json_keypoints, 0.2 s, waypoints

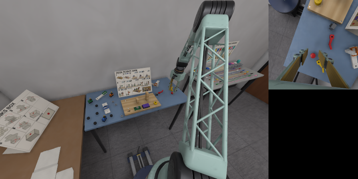R 716 -495 85, -1 2 -100, 97 26 -1, 52. Base. Camera 60 184 826, 71 -23 -66, -31 -95 0
{"arm": {"points": [717.2, -496.5, 205.0, 681.1, -503.9, 85.2, 750.8, -485.5, 84.8]}, "base": [0.0, 0.0, 0.000]}

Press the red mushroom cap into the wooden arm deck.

{"arm": {"points": [729.9, -524.9, 188.0, 695.7, -534.5, 67.8, 765.0, -514.8, 68.1]}, "base": [-0.1, -0.1, 0.000]}
